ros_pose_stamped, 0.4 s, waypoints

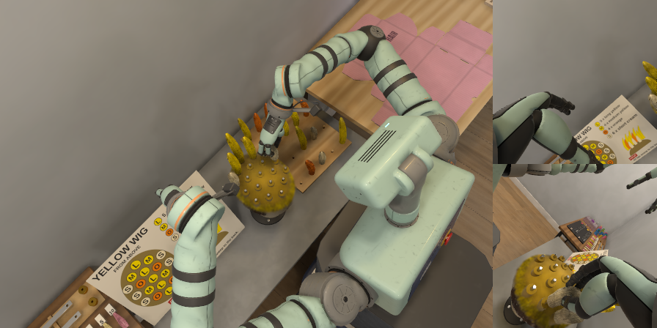R 414 -3 357, -1 1 -100, 5 100 1, 12, tips 13 28 103, 19 51 105, 4 54 105. L 419 276 540, 0 0 -100, -100 0 0, 81, tips 13 10 103, 18 -89 104, 3 -90 105. Base. Camera 93 340 1302, 34 -26 -91, -78 -61 -12
right_pose: {position: {x: 0.4135, y: -0.0034, z: 0.3575}, orientation: {x: -0.027, y: -1.000, z: -0.005, w: 0.007}}
right_gripper: {position: 0.0121}
right_thumb: {thumb_x: 0.0127, thumb_y: 0.0279, thumb_z: 0.1032}
right_index: {index_x: 0.0194, index_y: 0.0515, index_z: 0.1047}
right_middle: {middle_x: 0.0045, middle_y: 0.0537, middle_z: 0.1049}
left_pose: {position: {x: 0.4191, y: 0.2756, z: 0.5398}, orientation: {x: 0.707, y: -0.707, z: 0.000, w: 0.001}}
left_gripper: {position: 0.0806}
left_thumb: {thumb_x: 0.0127, thumb_y: 0.0103, thumb_z: 0.1033}
left_index: {index_x: 0.0178, index_y: -0.0890, index_z: 0.1043}
left_middle: {middle_x: 0.0034, middle_y: -0.0895, middle_z: 0.1052}
base: {forward: 0.0000, left: 0.0000, turn_left: 0.000}

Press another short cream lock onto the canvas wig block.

right_pose: {position: {x: 0.4125, y: -0.0040, z: 0.3530}, orientation: {x: -0.018, y: -1.000, z: -0.022, w: 0.006}}
right_gripper: {position: 0.0000}
right_thumb: {thumb_x: 0.0143, thumb_y: 0.0479, thumb_z: 0.0953}
right_index: {index_x: 0.0178, index_y: 0.0412, index_z: 0.1008}
right_middle: {middle_x: 0.0047, middle_y: 0.0425, middle_z: 0.1001}
left_pose: {position: {x: 0.4191, y: 0.2758, z: 0.5397}, orientation: {x: 0.707, y: -0.707, z: 0.000, w: 0.000}}
base: {forward: 0.0010, left: 0.0001, turn_left: 0.001}
